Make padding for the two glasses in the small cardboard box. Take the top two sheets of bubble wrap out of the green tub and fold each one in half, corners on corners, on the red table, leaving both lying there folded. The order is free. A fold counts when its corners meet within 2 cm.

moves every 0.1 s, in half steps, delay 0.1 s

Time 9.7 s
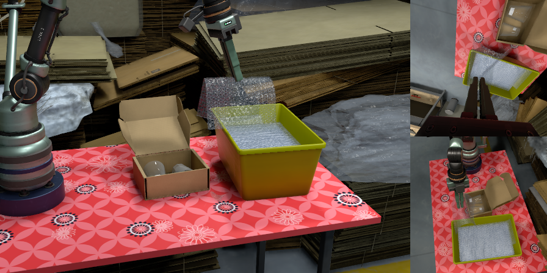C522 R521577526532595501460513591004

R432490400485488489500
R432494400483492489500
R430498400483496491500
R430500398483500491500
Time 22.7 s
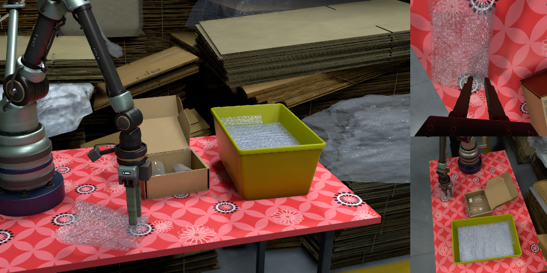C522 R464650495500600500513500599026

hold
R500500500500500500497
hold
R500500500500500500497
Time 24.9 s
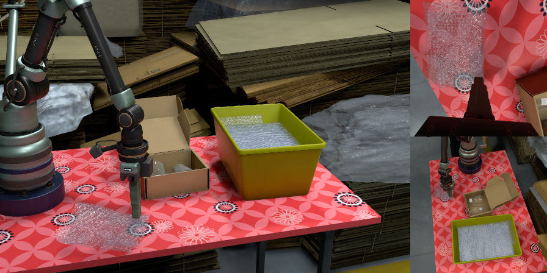C522 R464650498500600500513500599000

R501500510
hold
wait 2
R498486498
R498470498
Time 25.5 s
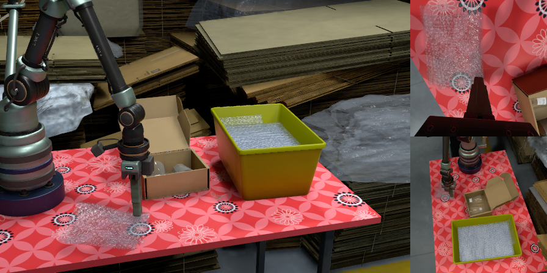C522 R464650500500600500513500599000

R496460498
R496462498
R498476498
R500492498
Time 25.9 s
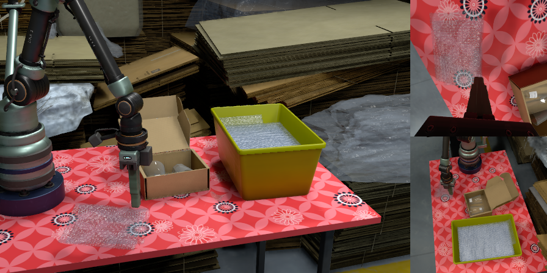C522 R464643500500600500513500599000

hold
hold
hold
R498502500500500500540
R496506498500500500540
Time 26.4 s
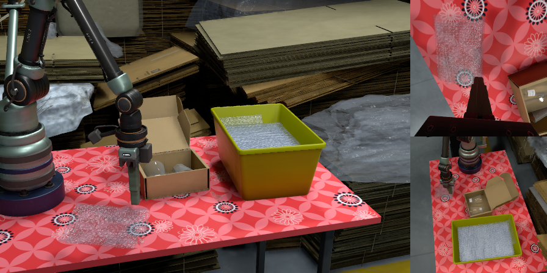C522 R464642499500600500513500599000

R494512498500500500540
R494518498500500500524
R496526498
R498532498
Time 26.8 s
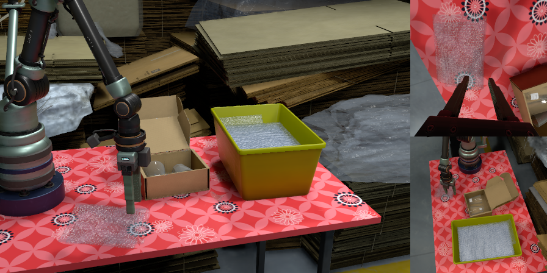C522 R463644499500600500513500599046

R500532500
R500526500
R500514500
hold
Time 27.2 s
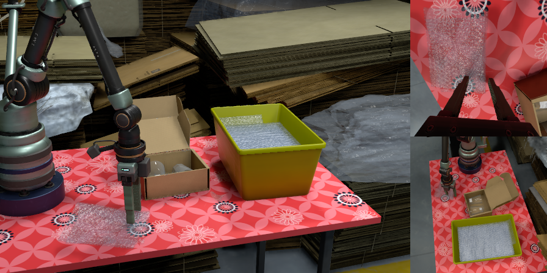C522 R462650499500600500513500599046

hold
hold
R500500500500500500497
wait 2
R500500500500500500497
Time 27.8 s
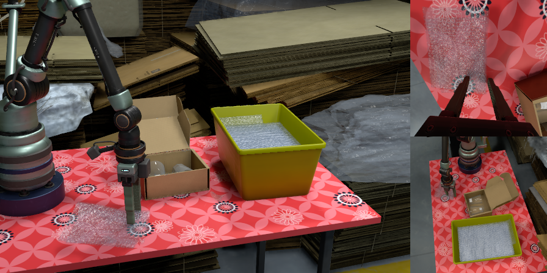C522 R462651499500600500513500599043

hold
R500500500500500500497
hold
R500500500500500500497
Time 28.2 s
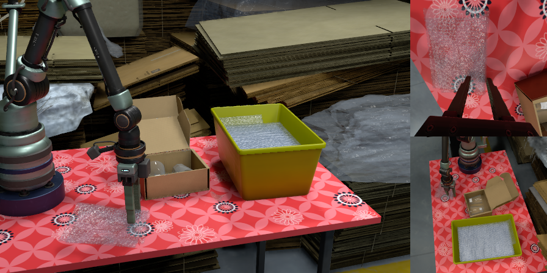C522 R462651499500600500513500599037

hold
R500500500500500500497
hold
R500500500500500500497
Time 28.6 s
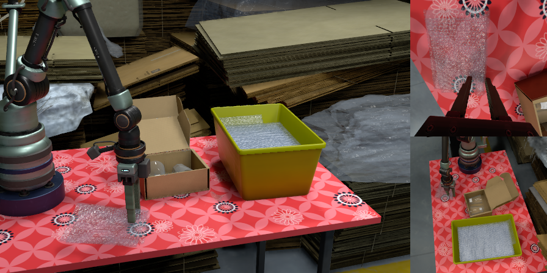C522 R462651499500600500513500599031

hold
R500500500500500500497
hold
R500500500500500500497
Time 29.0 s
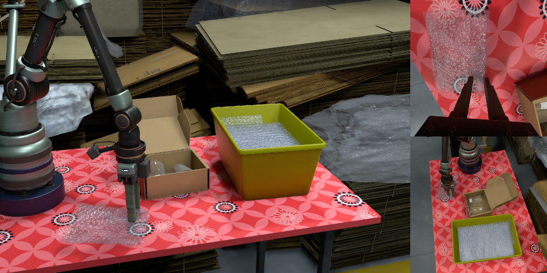C522 R462651499500600500513500599025

hold
R500502500500500500497
hold
R500500500500500500497
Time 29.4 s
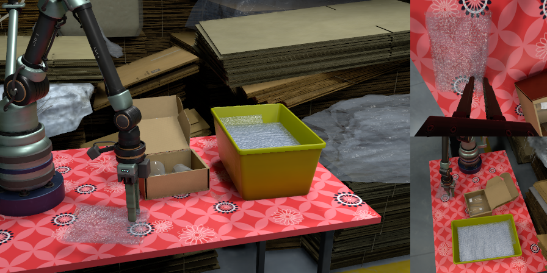C522 R462651499500600500513500599019

hold
R500500502500500500497
hold
R500500500500500500497
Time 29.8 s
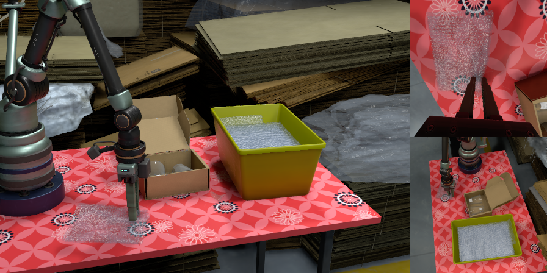C522 R462651499500600500513500599013

hold
R500500500500500500497
hold
R500500500500500500497
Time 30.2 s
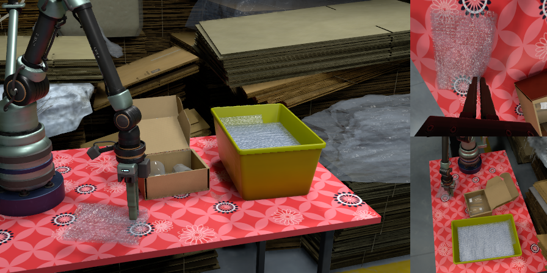C522 R462651499500600500513500599006

hold
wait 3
R502500506500498500521
R501500512500496500500
R501500514500494500500
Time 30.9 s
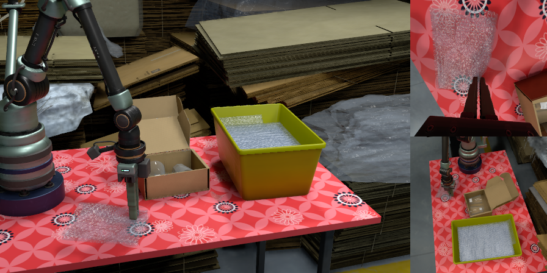C522 R462651499500600500513500599010

R501500512500494500500
R503492512
R501484512500496500500
R500474506
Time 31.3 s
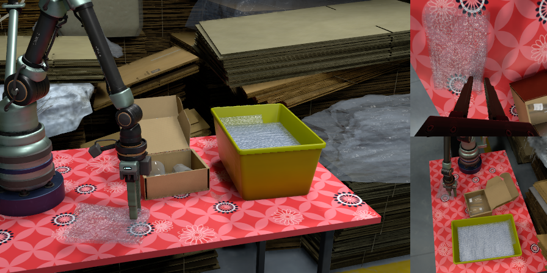C522 R463650502500600500509500600025

R500464502
R498448502
R494434504500502502500
R485416507502502506500
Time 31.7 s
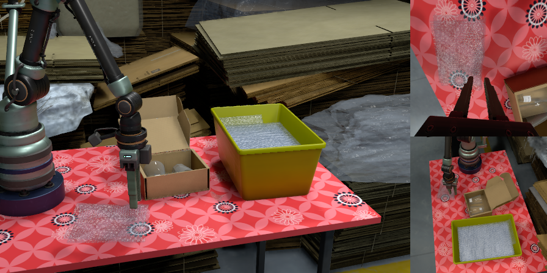C522 R463643503500600500508500600025

R479402510503502510500
R477392512503504510500
R477390512503504510500
R475392512503504510500
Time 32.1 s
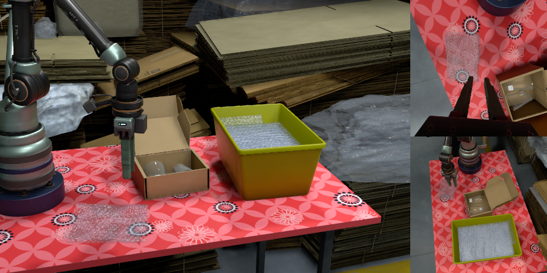C522 R459623505495600501510499600025

R475394512503504510500
R479408510501504510500
R483426507501502508500
R490458503
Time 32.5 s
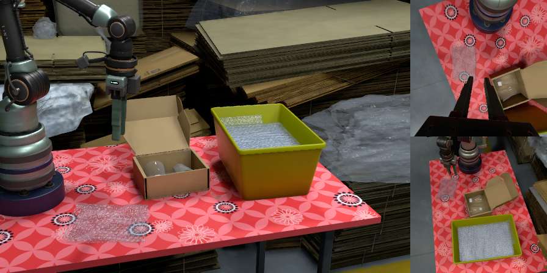C522 R455602507489599503513499599025

hold
hold
hold
hold
R523496514498494494515
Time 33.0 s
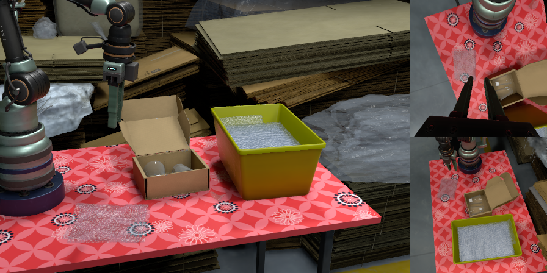C522 R453597508487599503513498599025

R550492530497486486500
R573490544496480476500
R586488553496478470500
R598486560497480466500
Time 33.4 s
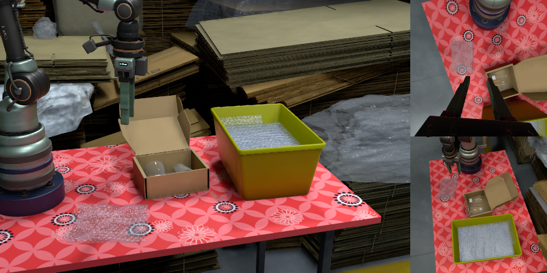C522 R460596512493600501507499600040

R603486562499482464500
R607484567501484462500
R609484569503484462500
R609488571505488466500
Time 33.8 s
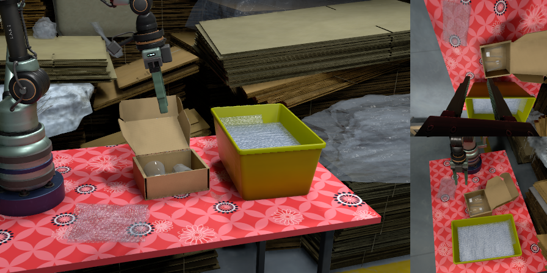C522 R483593525520598501491501600040

R607494569504490470500
R605504568506490480500
R601514566503492490500
R597524564502494502500
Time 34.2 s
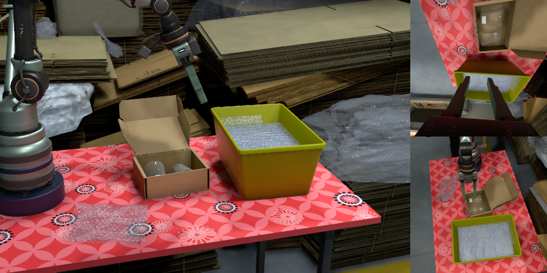C522 R505592538538592505483501599040

R594532560499494510500
R584538553497496518500
R575542546496496522500
R565544539496498520500
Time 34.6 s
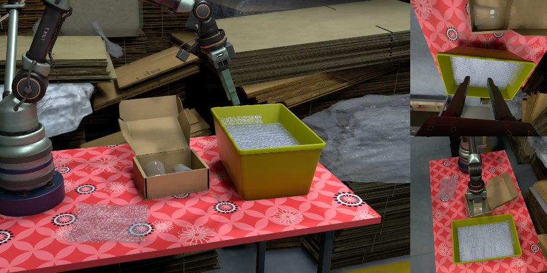C522 R524598550531595507479500598040

R556544532497498518500
R548544528497498516500
R540546525497498514500
R525556516
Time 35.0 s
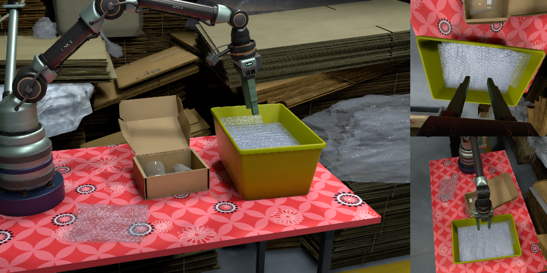C522 R536606557517598504477500597040

R511556507500500502500
R504534502500500500500
R502512500
hold
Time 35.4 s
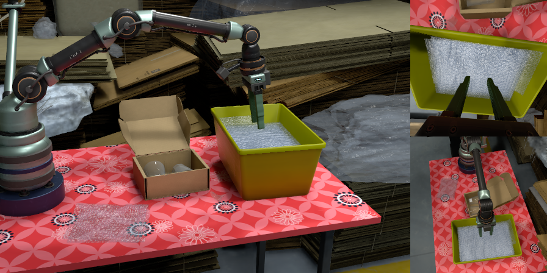C522 R539617559513599503477500597040

hold
hold
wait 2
R496516496500502498500
R491532491502506496500
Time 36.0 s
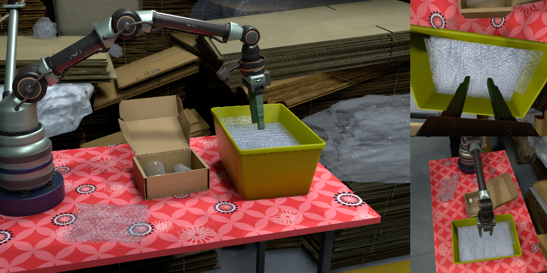C522 R539617559514599503477500597040

R491540491502506494500
R492536493502504496500
R496530496
R500524498
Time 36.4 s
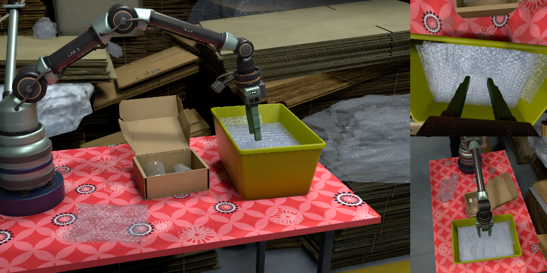C522 R537625557517598504480499598040

R500514500500500500500
hold
hold
R500502500500500500497
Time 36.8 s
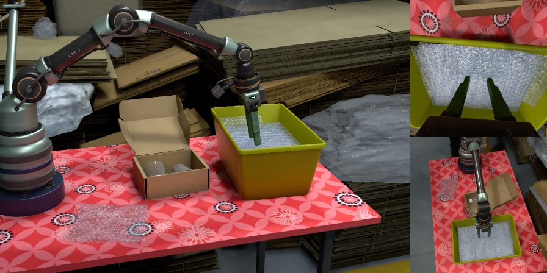C522 R537627557517598504480499598040

hold
R500502500500500500497
hold
R500500500500500500497
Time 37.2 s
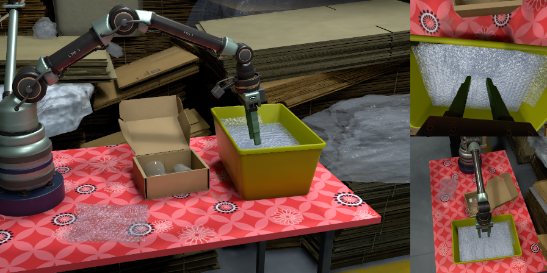C522 R537627557517598504480499598035

hold
R500500500500500500497
hold
R500500500500500500497
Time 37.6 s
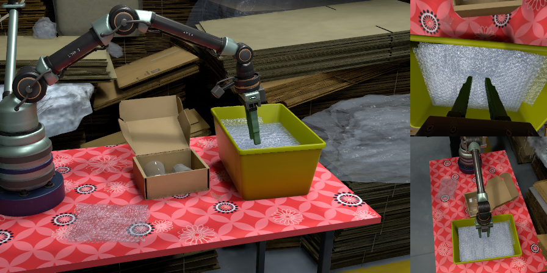C522 R537627557517598504480499598029

hold
R500500500500500500497
hold
R500502502500500500497
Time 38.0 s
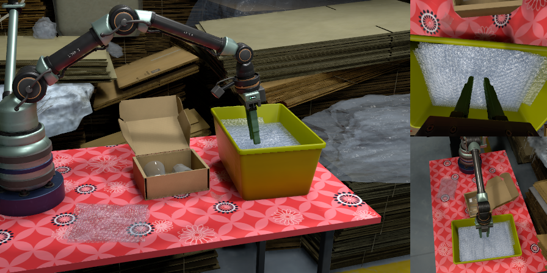C522 R537627557517598504480499598023

hold
R500500500500500500497
hold
R500500500500500500497
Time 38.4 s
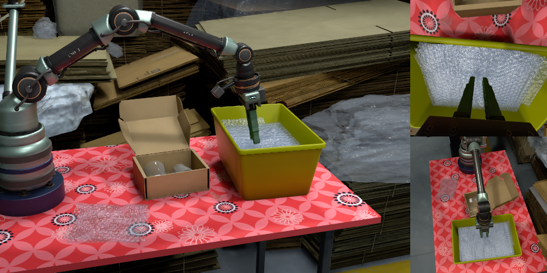C522 R537627557517598504480499598018

hold
R500502500500500500497
hold
R500500500500500500497
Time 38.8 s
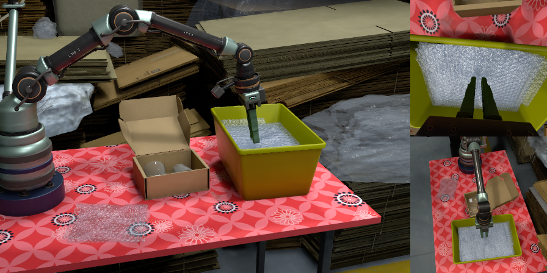C522 R537627557517598504480499598012

R500500500
R500500500500500500497
hold
hold
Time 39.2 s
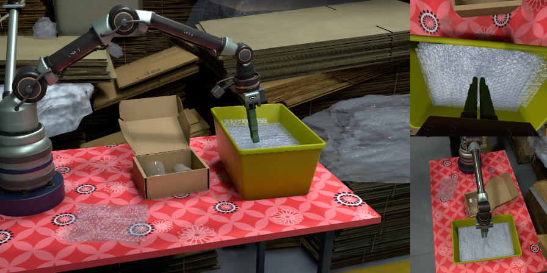C522 R537627557517598504480499598004

hold
R498474498
R498442496500500500508
R498412494
R499396492
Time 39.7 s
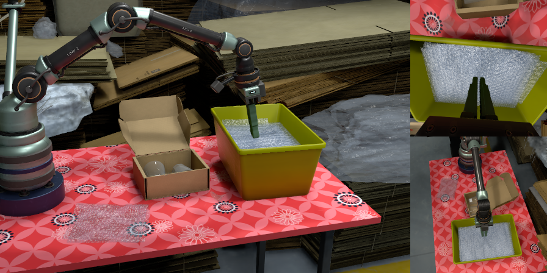C522 R537622557517598504481499598004

R499388492500498498500
R497388490
R495390484500498498500
R494392473498496496500
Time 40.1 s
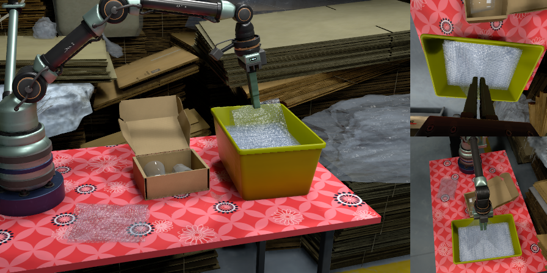C522 R537599555518598504480500598004

R490404455499494490500
R485416435497490484500
R481438416496486480500
R478458400492486477500
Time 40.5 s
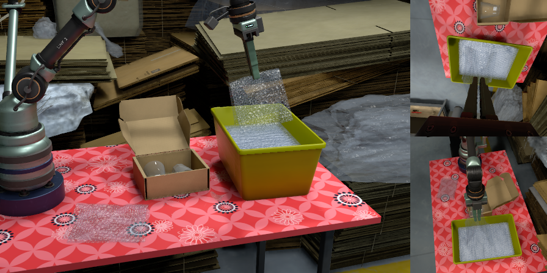C522 R535579547525597504475502597004

R476474392490486475500
R477482388486486475500
R475488386484488477500
R475492384484492479500
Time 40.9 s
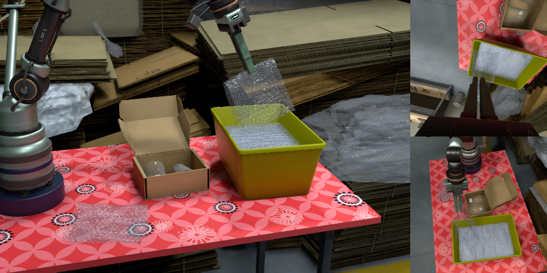C522 R530572526541591501467514593004

R475496382481496482500
R475502380481498486500
R473508380483502491500
R473512382484504495500
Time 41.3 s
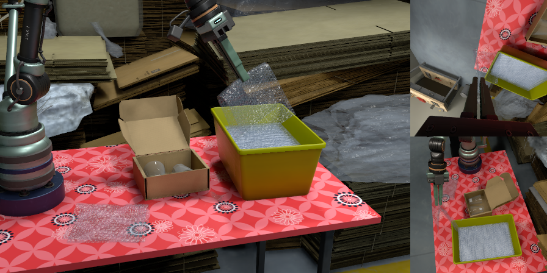C522 R525571503553584492466530589004

R473518382484506499500
R475528384486508501500
R476546394490508503500
R478564404492506503500
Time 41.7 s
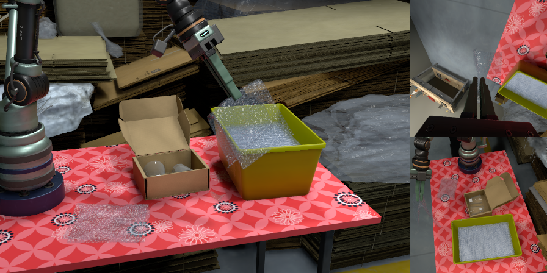C522 R519575480554582482469540587004

R482584424494504506500
R486596445497504508500
R493606467499502508500
R497612484501502508500
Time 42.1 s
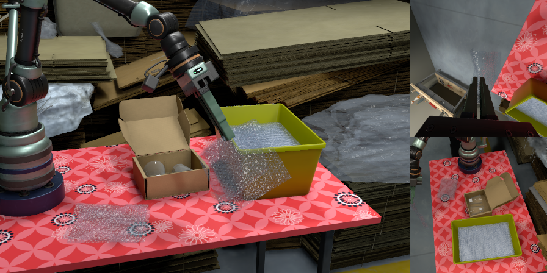C522 R516591465550583476471542586004

R498614494503500508500
R498614500503500508500
R495610512505500508500
R490602529509502511500
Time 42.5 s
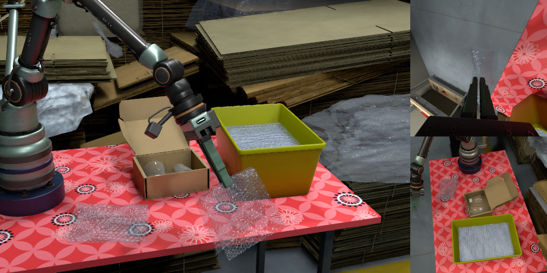C522 R515615463545586478469539587004

R479578561513502513500
R467550590515502515500
R464530601515502515500
R464524601515502513500
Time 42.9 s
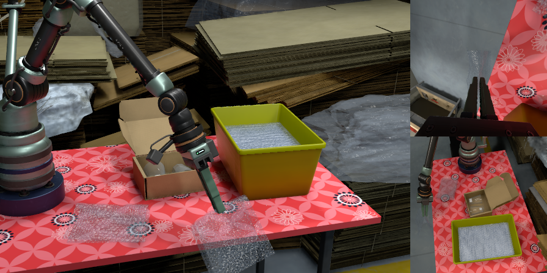C522 R511631474537592484467529590004

R466522598513502511500
R469520592509502509500
R471520586509500509500
R473518582508500507500
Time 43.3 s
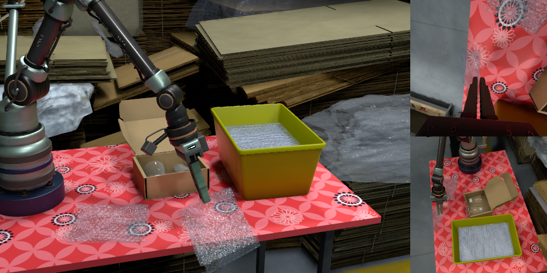C522 R503636493530595492466518592004

R476522576506500506500
R479526567506500506500
R482532551
R489534533502500502500
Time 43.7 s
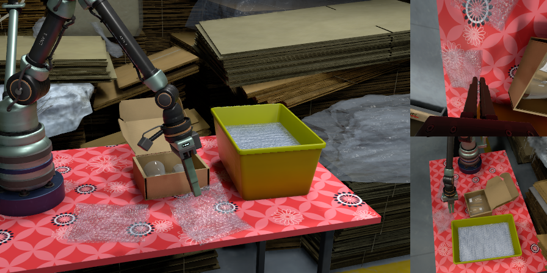C522 R498641508525597496466512593004

R495522518
hold
R500500502
hold
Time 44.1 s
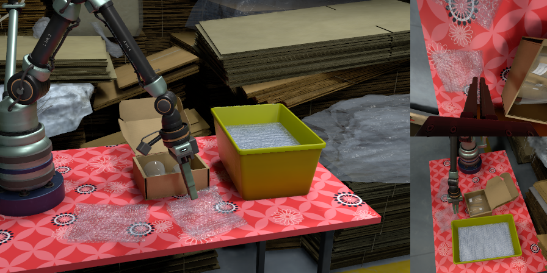C522 R497645512524597498466511593004

R500500500500500500521
R498502506500498500500
R497504512500496500500
R495504516500496500500
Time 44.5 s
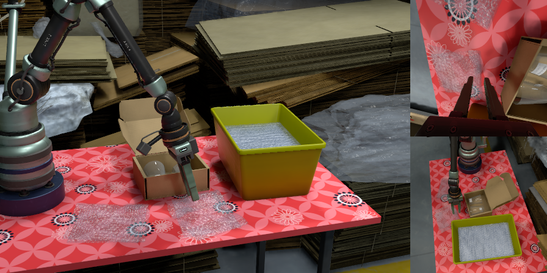C522 R496645513524597498465511593025

R495504516500496500500
R493502515500496500500
R493496513500496500500
R491482509
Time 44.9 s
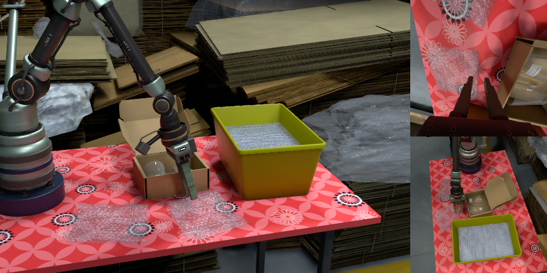C522 R495646516524597498462511592025

R492468505
R490454503500500504500
R492442505501500508500
R497424508502504520500
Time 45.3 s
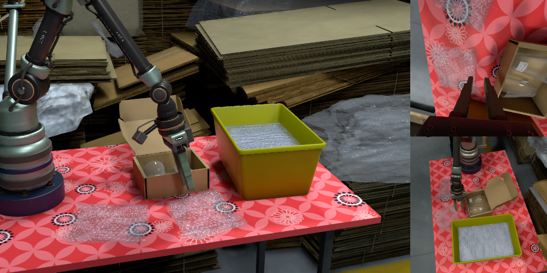C522 R493638517523597499461510592025

R503412510504508530500
R505418508502508530500
R503436508502506526500
R502464504
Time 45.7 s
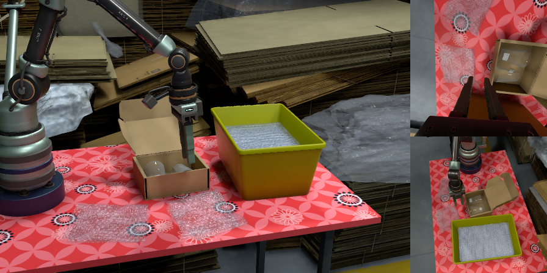C522 R494622519505600500464502593025

hold
hold
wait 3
R493520485500496502475
R484544471500492502500
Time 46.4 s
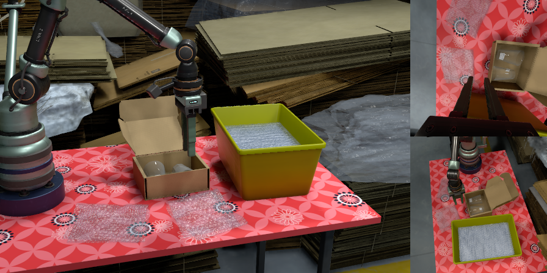C522 R494619519501600500465500594025

R475566456500488500500
R472576450500486498500
R474578452500488500500
R481572464500490500500
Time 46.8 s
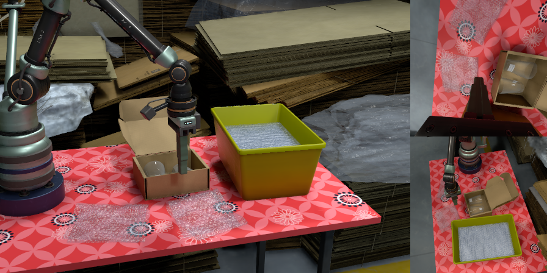C522 R490631511500600500458500591000

R489560481
R497548492
R505536492
R509524489
